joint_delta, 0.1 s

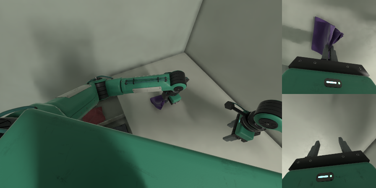R joints 66 80 -88 137 70 -78 -9, 358 -342 935, 1 0 -100, 93 -37 1, 66. L joints 51 9 -73 98 47 -104 27, 491 -49 876, 9 6 -99, -77 -63 -10, 6. Torso joints 703. Base. Head 14 57. Camera 122 14 1481, 52 13 -84, 24 -97 0

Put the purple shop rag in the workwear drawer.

R500500500500499500500500 L536542506543560509555499 B500500500
